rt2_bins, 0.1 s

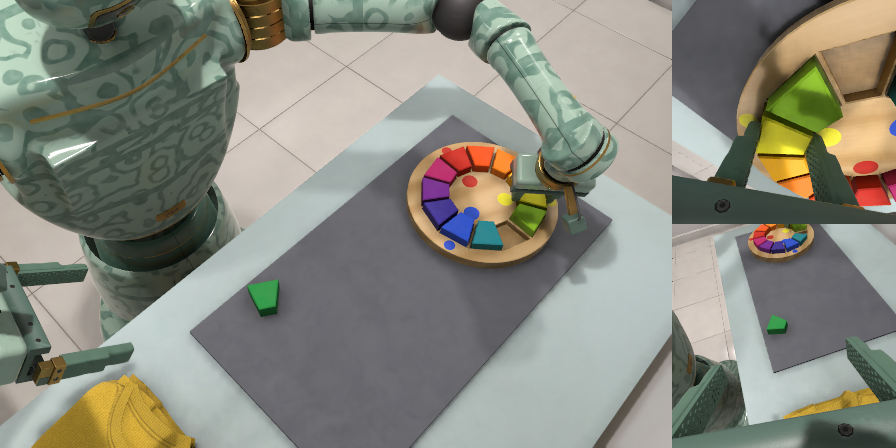R 444 -187 1012, 8 77 -63, 100 -6 5, 110. L 578 452 810, -24 24 -94, -70 -71 0, 43. Base. Camera 825 -171 1600, -43 36 -83, 64 77 0

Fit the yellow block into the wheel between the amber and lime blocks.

0 128 128 128 128 128 128 0 128 128 128 128 128 128 129 128 128 128
